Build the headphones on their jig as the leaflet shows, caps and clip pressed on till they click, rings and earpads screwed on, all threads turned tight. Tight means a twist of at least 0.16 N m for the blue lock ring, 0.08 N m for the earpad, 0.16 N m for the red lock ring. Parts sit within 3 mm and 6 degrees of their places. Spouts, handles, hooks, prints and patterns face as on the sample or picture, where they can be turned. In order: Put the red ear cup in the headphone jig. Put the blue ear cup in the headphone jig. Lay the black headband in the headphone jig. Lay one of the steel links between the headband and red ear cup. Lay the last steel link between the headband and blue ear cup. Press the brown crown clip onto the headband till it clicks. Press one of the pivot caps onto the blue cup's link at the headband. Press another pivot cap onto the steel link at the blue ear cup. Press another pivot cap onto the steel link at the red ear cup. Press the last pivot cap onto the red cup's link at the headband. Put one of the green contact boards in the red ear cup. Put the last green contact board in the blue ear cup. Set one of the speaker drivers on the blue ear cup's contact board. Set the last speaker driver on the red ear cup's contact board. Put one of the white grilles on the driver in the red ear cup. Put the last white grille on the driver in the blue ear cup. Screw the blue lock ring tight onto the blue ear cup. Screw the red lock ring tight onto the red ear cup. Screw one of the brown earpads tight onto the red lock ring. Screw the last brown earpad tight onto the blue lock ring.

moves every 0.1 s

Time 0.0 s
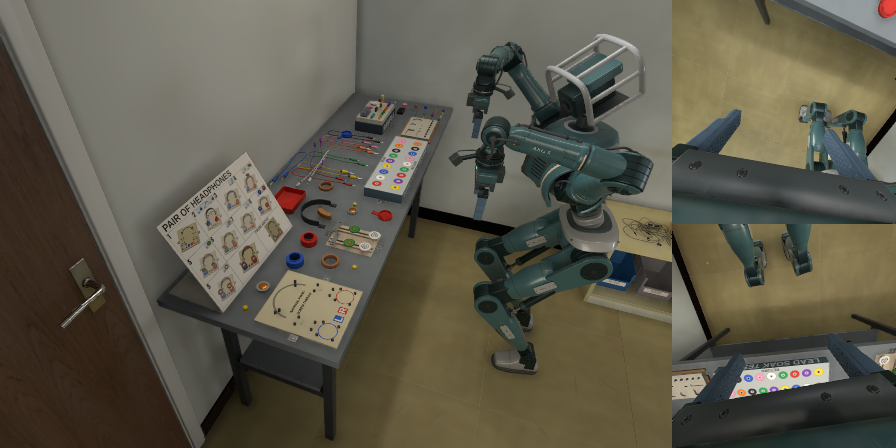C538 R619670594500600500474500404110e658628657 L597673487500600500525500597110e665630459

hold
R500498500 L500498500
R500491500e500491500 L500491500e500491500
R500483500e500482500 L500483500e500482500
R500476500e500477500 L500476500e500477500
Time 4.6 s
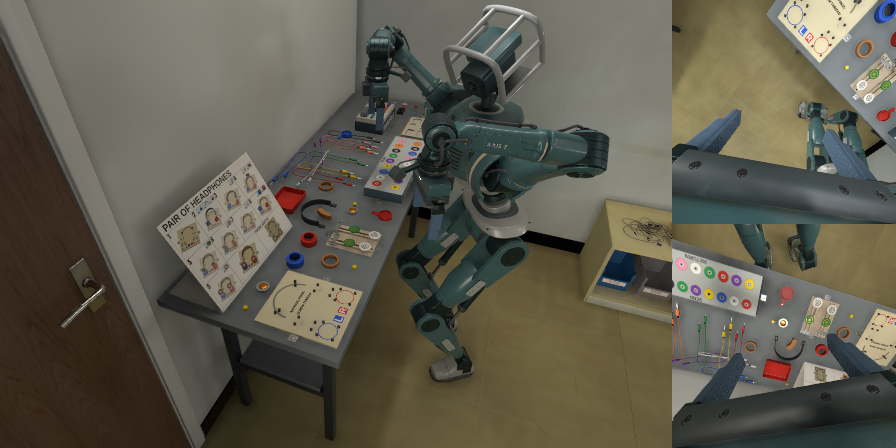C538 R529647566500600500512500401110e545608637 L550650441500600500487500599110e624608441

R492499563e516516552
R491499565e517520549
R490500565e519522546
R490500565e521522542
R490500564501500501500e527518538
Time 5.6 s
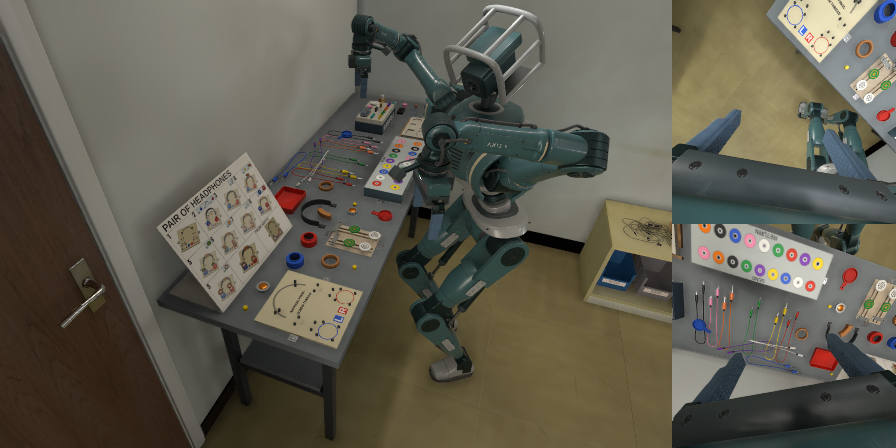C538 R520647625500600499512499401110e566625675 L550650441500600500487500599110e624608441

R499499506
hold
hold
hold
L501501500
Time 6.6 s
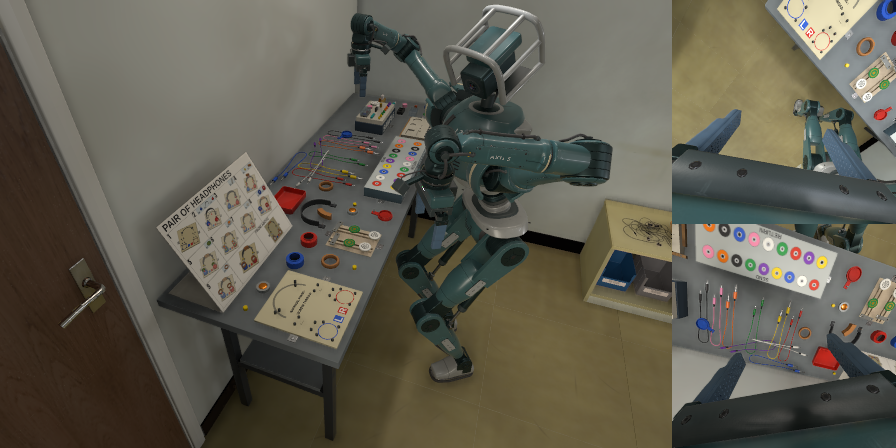C538 R520647626500600500512500401110e566625675 L553655440501600506484494599110e625611438

L508523496507498498500e505524484
L508528498508498498500e505528484
L508531501509498498500e504531484
L507534504510499497500e502535483
L505537508511500496500e498538483
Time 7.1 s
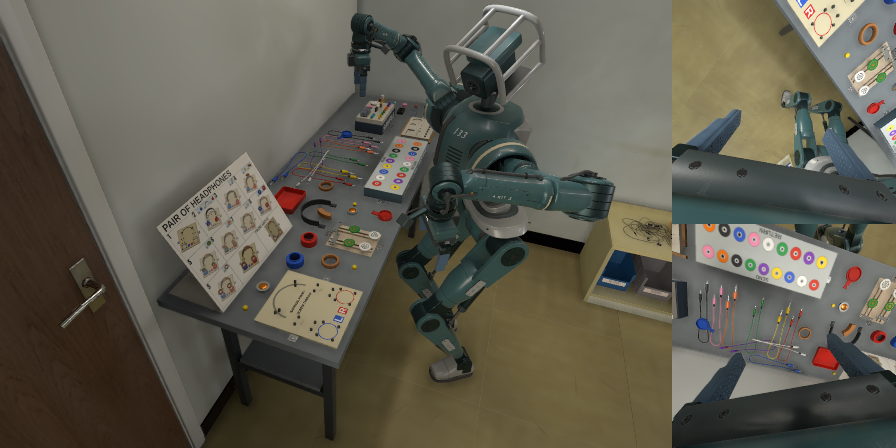C538 R520647626500600500512500401110e566625675 L556671440505597523481479596110e628627430

L502539513511501496500e495542484
L499541519512501496500e492545486
L496541524511501496500e487548488
L493540529510501495500e481547491
L489539534509501495500e476549494
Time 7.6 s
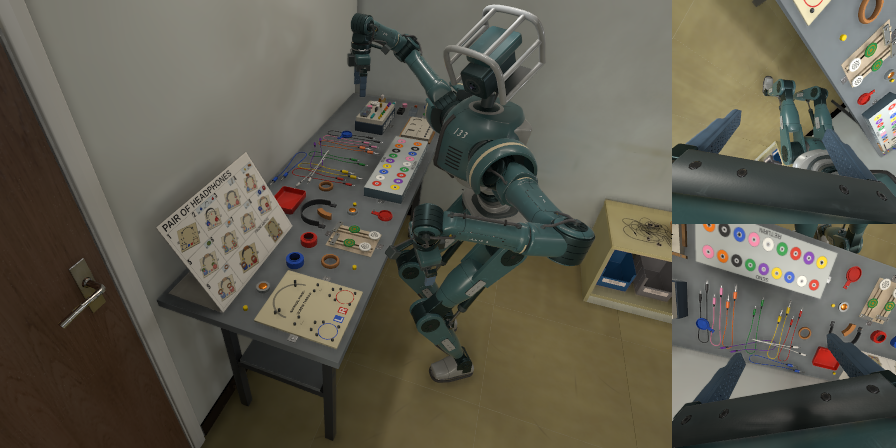C538 R520647626500600500512500401110e566625675 L554692452513590541480462590110e622650423

L486538539508501494500e471550497
R500500500 L482534544506501495500e466547502
L479530549504502495500e461541506
L479527553502502495500e457539511
L479523557500502496500e453535516
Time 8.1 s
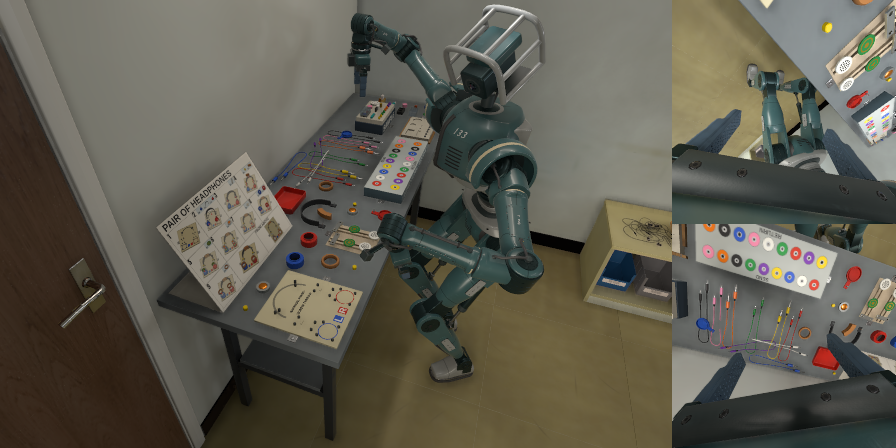C538 R520647626500600500512500401110e566625675 L544708476523585547479457588110e603674425

L480518561499503497500e451530520
L483513563497505498500e449524524
L486509564496506499500e448518528
L489506564494506501500e450512531
L493503562493506503500e452506534
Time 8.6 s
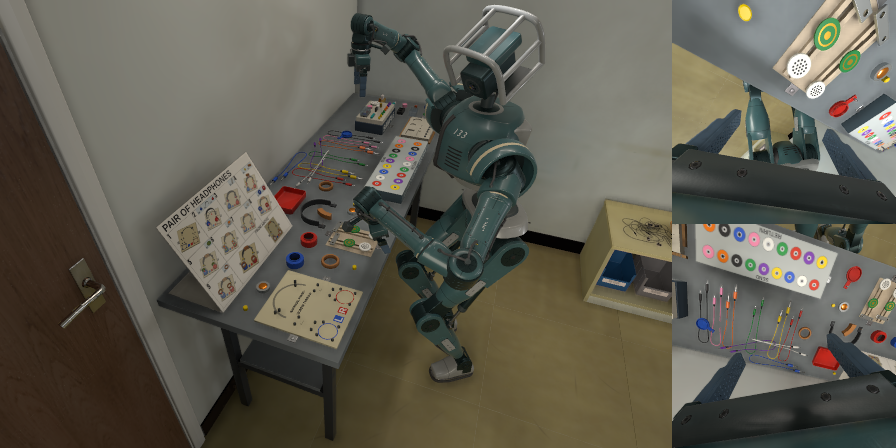C538 R520647626500600500512500401110e566625675 L536714508529588537487465593110e577686438

L497500560492506504500e454502536
L500499556492506505500e457496537
L502498552492506506500e461493538
L504498548492506508500e465490538
L506498544492505509500e469488539
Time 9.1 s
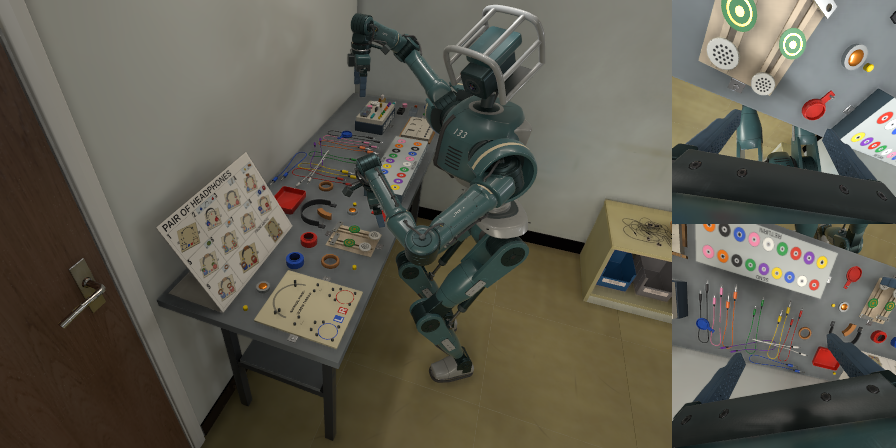C538 R520647626500600500512500401110e566625675 L537714536523595519500480598110e554683457

L507498539492505509500e473486537
L508498534493505509500e478486534
L509499530494504508500e482487532
L508499525495503508500e485486530
L507500521495503508500e488488525
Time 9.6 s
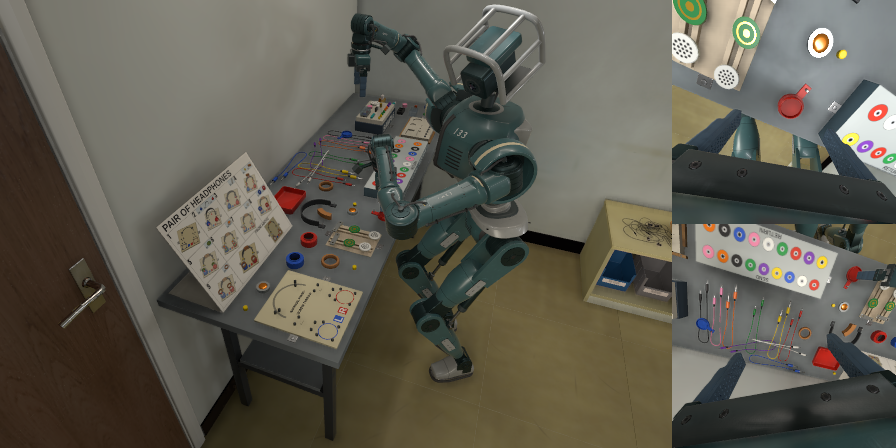C538 R520647626500600500512500401110e566625676 L540714552509599505509494599110e543676475

L506500517496503507500e491489522
L506500514497502505500e493490518
L504500510498501504500
L503500507498501503500
L501500503499501502500
